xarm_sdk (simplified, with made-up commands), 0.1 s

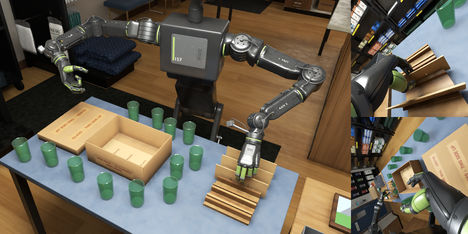R 374 -391 295, 2 100 -1, 57 -1 -82, 64, tips 15 7 124, 24 86 126, 6 86 125, -10 40 66, -22 39 60. L 473 344 82, 8 6 -100, -99 8 -8, 20, tips 15 -29 124, 24 -64 125, 6 -64 125, -10 -40 66, -21 -40 59. Base. Camera 1361 344 981, -77 -24 -60, -33 95 3
right.set_servo_cartesian([374.3, -391.3, 294.8, -90.4, -34.9, -0.8])
right.set_gripper_position(564)
right.move_thumb(15.1, 7.4, 124.3)
right.move_index(23.8, 86.1, 125.8)
right.move_middle(6.4, 86.1, 125.5)
right.move_ring(-9.9, 40.1, 65.9)
right.move_little(-21.6, 38.9, 59.6)
left.set_servo_cartesian([473.1, 344.1, 81.9, -175.6, 3.6, -94.3])
left.set_gripper_position(179)
left.move_thumb(15.1, -29.2, 124.2)
left.move_index(23.8, -64.4, 124.8)
left.move_middle(6.0, -64.5, 125.4)
left.move_ring(-9.6, -39.8, 65.9)
left.move_little(-21.3, -39.6, 58.9)
base.move(0.0, 0.0, 0.0)

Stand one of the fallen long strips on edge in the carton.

right.set_servo_cartesian([374.1, -391.5, 294.9, -90.3, -34.9, -0.8])
right.move_thumb(15.2, 7.5, 124.3)
right.move_index(23.8, 86.3, 125.8)
right.move_middle(6.3, 86.2, 125.5)
right.move_ring(-10.0, 40.2, 65.3)
right.move_little(-21.2, 39.1, 59.2)
left.set_servo_cartesian([473.1, 344.1, 107.9, -175.6, 3.6, -94.3])
left.set_gripper_position(178)
left.move_thumb(15.4, -29.5, 124.2)
left.move_index(23.8, -64.5, 124.8)
left.move_middle(6.0, -64.6, 125.4)
left.move_ring(-9.6, -39.8, 66.0)
left.move_little(-21.2, -39.1, 59.5)
base.move(0.0, 0.1, 0.0)
